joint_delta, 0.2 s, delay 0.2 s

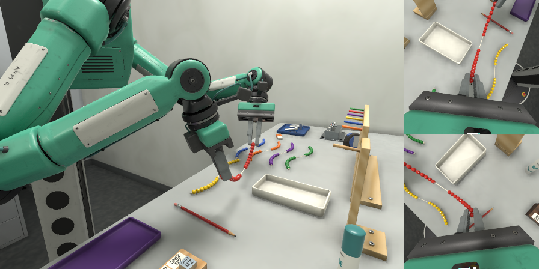R joints -35 22 37 142 -138 93 -2, 290 -445 107, 36 1 -93, -3 -100 -2, 11. L joints 50 -12 -64 69 -113 85 -58, 470 -271 105, -31 -43 -85, -81 58 1, 11. Torso joints 730. Camera 100 -850 313, 32 91 -27, 94 -33 -1

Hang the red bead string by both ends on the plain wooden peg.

R500500500500500500500489 L543518437499567454516490
